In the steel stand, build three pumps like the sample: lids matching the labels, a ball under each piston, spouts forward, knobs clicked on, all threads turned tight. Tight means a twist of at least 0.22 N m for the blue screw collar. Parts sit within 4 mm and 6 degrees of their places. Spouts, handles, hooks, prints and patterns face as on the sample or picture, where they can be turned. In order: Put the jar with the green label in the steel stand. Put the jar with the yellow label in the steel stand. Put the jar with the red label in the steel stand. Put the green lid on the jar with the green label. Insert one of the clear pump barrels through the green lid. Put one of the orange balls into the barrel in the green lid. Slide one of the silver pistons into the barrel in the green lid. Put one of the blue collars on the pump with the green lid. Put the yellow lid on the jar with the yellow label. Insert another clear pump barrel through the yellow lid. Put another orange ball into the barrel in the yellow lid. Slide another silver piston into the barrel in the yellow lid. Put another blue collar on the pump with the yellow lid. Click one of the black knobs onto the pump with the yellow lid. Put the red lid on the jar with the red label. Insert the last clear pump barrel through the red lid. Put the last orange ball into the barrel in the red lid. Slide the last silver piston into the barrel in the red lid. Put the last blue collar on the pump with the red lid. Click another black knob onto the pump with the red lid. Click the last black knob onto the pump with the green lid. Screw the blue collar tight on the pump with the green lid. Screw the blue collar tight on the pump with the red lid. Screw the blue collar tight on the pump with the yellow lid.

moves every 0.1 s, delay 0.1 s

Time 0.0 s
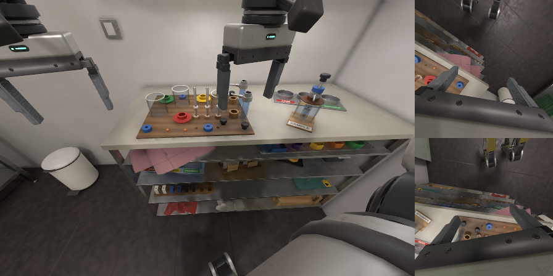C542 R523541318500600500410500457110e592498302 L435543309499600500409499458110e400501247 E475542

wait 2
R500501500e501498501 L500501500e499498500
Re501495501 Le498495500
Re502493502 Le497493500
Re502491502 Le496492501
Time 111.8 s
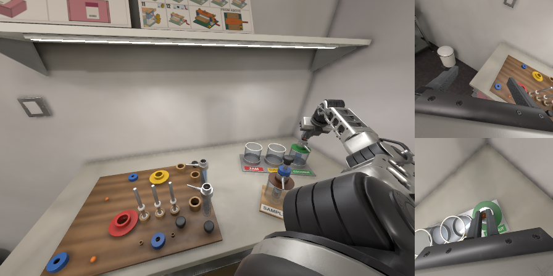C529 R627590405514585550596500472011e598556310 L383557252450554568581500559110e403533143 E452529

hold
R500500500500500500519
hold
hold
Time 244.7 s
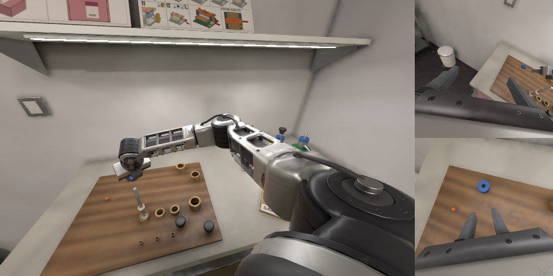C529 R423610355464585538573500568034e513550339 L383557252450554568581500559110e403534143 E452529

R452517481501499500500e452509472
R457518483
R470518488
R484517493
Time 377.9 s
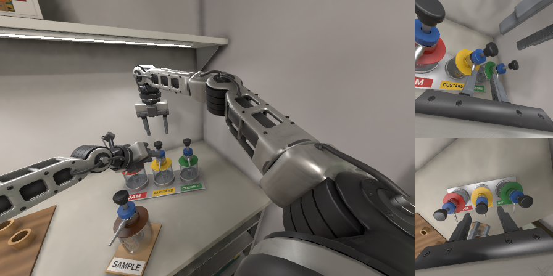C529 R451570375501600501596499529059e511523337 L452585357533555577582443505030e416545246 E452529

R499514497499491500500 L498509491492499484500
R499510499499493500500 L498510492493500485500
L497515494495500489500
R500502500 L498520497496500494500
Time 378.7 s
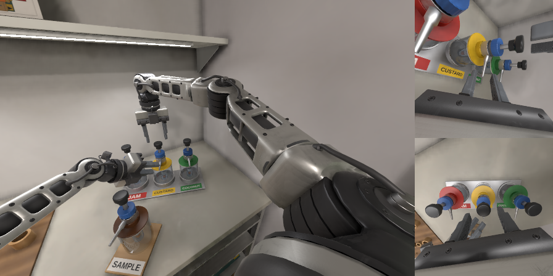C529 R450576374500600500591500541059e512525338 L452597354547554570565425515030e417559244 E452529

hold
hold
R500499500500480500500 L502502504
R500500500500459500500 L504505507
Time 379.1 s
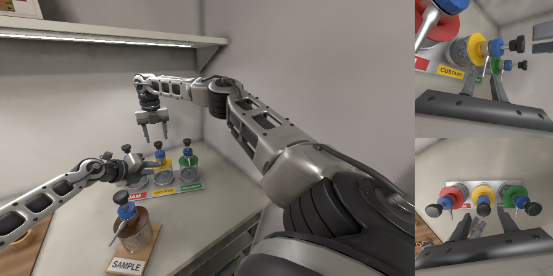C529 R450576374500600500591500541059e513525338 L452597355547554570564425515030e418559245 E452529

R500500500500452500500 L505506508
R500500500500452500500 L504506508
R500500500500451500500 L504506507
R500502500500454500500 L504506507
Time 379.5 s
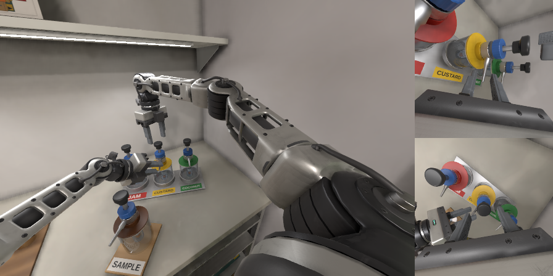C529 R450575373500600500539500592059e512526338 L454599358547554570564425515030e423560248 E452529

R500508500500472500500
R500516500500490500500
R500522500
R500524500
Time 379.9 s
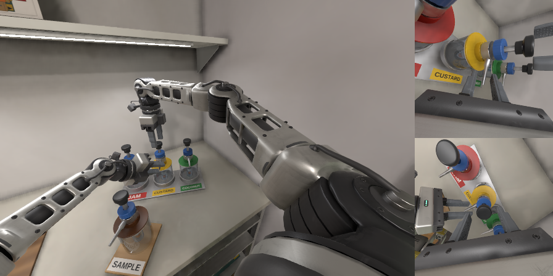C529 R450579373500600500505500600059e513528338 L455601360547554570564425515030e426561250 E452529

R500525501
R499524501
R499521500
R500516499
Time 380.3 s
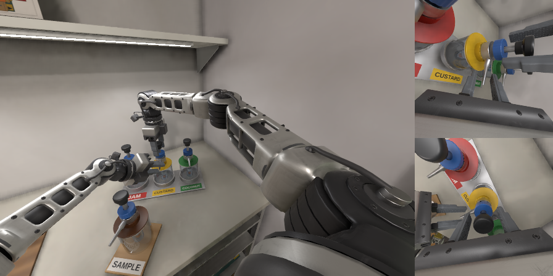C529 R450591374500600500505500600059e513533339 L455600360547554570564425515030e426561250 E452529

R500508500
hold
hold
R500500500500500500460 L500500500500500500470
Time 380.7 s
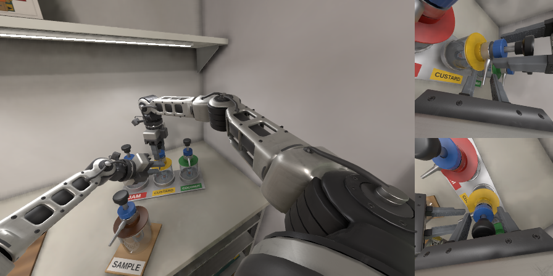C529 R450594374500600500505500600059e513535340 L455600360547554570564425515030e426561250 E452529

R500500500500500500460
R500500500500500500460
R500500500500500500490
R500500500500500500490
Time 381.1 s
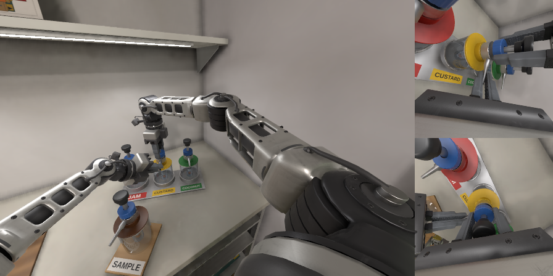C529 R450594374500600500505500600041e513535340 L455600360547554570565425514007e426561250 E452529

R500500500500500500490
hold
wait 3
R500500500500508500500
R500501500500518500500
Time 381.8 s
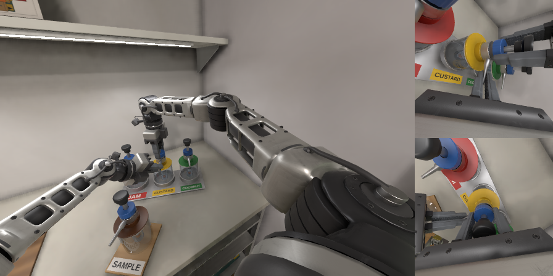C529 R450594374501600500507500600041e513535340 L455600360547554570564425514007e426561250 E452529

R500501500501533500500e502495499
R500501500501545500500
R500501500500550500500
R500501500500552500500
